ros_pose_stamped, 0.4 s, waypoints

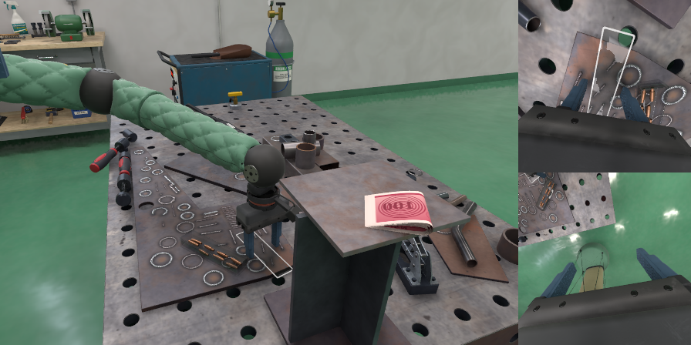R 555 -323 496, 0 0 -100, 0 -100 0, 110. L 896 -65 27, 0 0 -100, -97 -24 0, 60. Camera 675 -659 564, 29 83 -48, 94 -34 0
right_pose: {position: {x: 0.5550, y: -0.3227, z: 0.4961}, orientation: {x: -1.000, y: 0.000, z: 0.001, w: 0.001}}
right_gripper: {position: 0.1100}
left_pose: {position: {x: 0.8957, y: -0.0648, z: 0.0271}, orientation: {x: -0.787, y: 0.617, z: 0.001, w: 0.000}}
left_gripper: {position: 0.0604}

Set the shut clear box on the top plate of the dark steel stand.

right_pose: {position: {x: 0.5544, y: -0.3227, z: 0.4964}, orientation: {x: -1.000, y: 0.000, z: 0.001, w: 0.000}}
left_pose: {position: {x: 0.8956, y: -0.0644, z: 0.0228}, orientation: {x: -0.787, y: 0.617, z: 0.002, w: 0.000}}
